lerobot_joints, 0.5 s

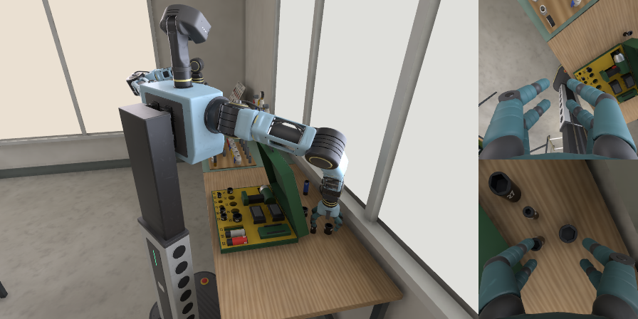R joints 73 72 -122 88 -93 27 -98, 411 -425 73, 22 11 -97, 44 -90 0, 70, tips 19 -43 131, 19 43 131, -19 43 131, -19 -43 131. L joints 86 85 -66 133 104 -105 160, 331 300 437, 0 0 -100, 34 -94 0, 24, tips 19 20 131, 19 -20 131, -19 -20 131, -19 20 131. Torso joints 856. Base. Camera -451 -784 812, 63 64 -45, 71 -70 -1
{"right_j1.pos": 72.7, "right_j2.pos": 72.5, "right_j3.pos": -122.5, "right_j4.pos": 88.3, "right_j5.pos": -92.8, "right_j6.pos": 27.0, "right_j7.pos": -98.4, "right_grip.pos": 62, "right_thumb_x.pos": 18.6, "right_thumb_y.pos": -42.8, "right_thumb_z.pos": 131.0, "right_index_x.pos": 18.6, "right_index_y.pos": 43.0, "right_index_z.pos": 130.8, "right_middle_x.pos": -18.6, "right_middle_y.pos": 42.9, "right_middle_z.pos": 130.9, "right_ring_x.pos": -18.6, "right_ring_y.pos": -42.7, "right_ring_z.pos": 131.2, "left_j1.pos": 86.2, "left_j2.pos": 85.0, "left_j3.pos": -65.5, "left_j4.pos": 133.4, "left_j5.pos": 104.2, "left_j6.pos": -105.0, "left_j7.pos": 160.2, "left_grip.pos": 22, "left_thumb_x.pos": 18.5, "left_thumb_y.pos": 20.1, "left_thumb_z.pos": 130.7, "left_index_x.pos": 18.6, "left_index_y.pos": -20.2, "left_index_z.pos": 131.1, "left_middle_x.pos": -18.6, "left_middle_y.pos": -20.2, "left_middle_z.pos": 131.0, "left_ring_x.pos": -18.6, "left_ring_y.pos": 20.1, "left_ring_z.pos": 130.8, "t1.pos": 855.9, "forward.pos": 0.0, "left.pos": 0.0, "turn_left.pos": 0.0}

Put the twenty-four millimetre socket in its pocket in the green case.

{"right_j1.pos": 67.5, "right_j2.pos": 66.0, "right_j3.pos": -120.7, "right_j4.pos": 78.3, "right_j5.pos": -84.0, "right_j6.pos": 24.6, "right_j7.pos": -106.0, "right_grip.pos": 45, "right_thumb_x.pos": 18.6, "right_thumb_y.pos": -31.4, "right_thumb_z.pos": 131.2, "right_index_x.pos": 18.6, "right_index_y.pos": 30.9, "right_index_z.pos": 131.0, "right_middle_x.pos": -18.6, "right_middle_y.pos": 31.0, "right_middle_z.pos": 131.1, "right_ring_x.pos": -18.6, "right_ring_y.pos": -30.8, "right_ring_z.pos": 131.3, "left_j1.pos": 86.1, "left_j2.pos": 84.9, "left_j3.pos": -65.6, "left_j4.pos": 133.3, "left_j5.pos": 104.2, "left_j6.pos": -105.0, "left_j7.pos": 160.1, "left_grip.pos": 22, "left_thumb_x.pos": 18.5, "left_thumb_y.pos": 20.1, "left_thumb_z.pos": 130.8, "left_index_x.pos": 18.6, "left_index_y.pos": -20.7, "left_index_z.pos": 130.8, "left_middle_x.pos": -18.6, "left_middle_y.pos": -20.6, "left_middle_z.pos": 130.8, "left_ring_x.pos": -18.6, "left_ring_y.pos": 20.9, "left_ring_z.pos": 130.3, "t1.pos": 855.8, "forward.pos": 0.0, "left.pos": 0.0, "turn_left.pos": 0.0}
